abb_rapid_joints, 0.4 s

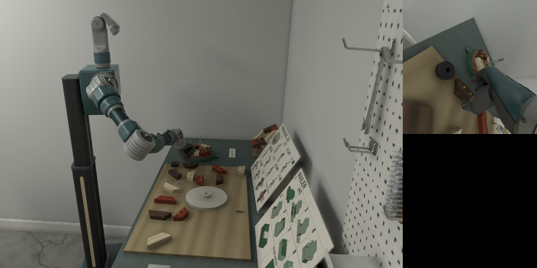R joints 44 49 -80 113 39 -38 -14, 453 -41 906, 37 -6 -93, 18 98 1, 27, tips 15 17 124, 15 76 126, 7 44 75, -10 40 66, -22 39 60. Torso joints 834. Base. Camera 328 -1614 1648, 11 93 -35, 99 -12 0
MoveAbsJ [44.0,49.0,-80.0,113.3,38.5,-37.6,-13.6], vmax, fine, tool0;
g_MoveTo 27.3;
Set_thumb [15.2,17.5,124.1];
Set_index [14.7,75.9,125.6];
Set_middle [6.6,43.6,74.5];
Set_ring [-9.9,40.1,65.8];
Set_little [-21.7,38.7,59.6];
Set_torso [833.5];
Set_base [0.0,0.0,0.0];

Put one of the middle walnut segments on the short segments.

MoveAbsJ [42.5,48.4,-80.3,111.4,37.1,-35.9,-13.9], vmax, fine, tool0;
g_MoveTo 16.7;
Set_thumb [15.2,22.8,124.1];
Set_index [14.8,66.0,125.6];
Set_middle [6.6,43.6,74.2];
Set_ring [-9.9,40.4,65.8];
Set_little [-21.5,38.7,59.7];
Set_base [0.0,-0.1,0.0];
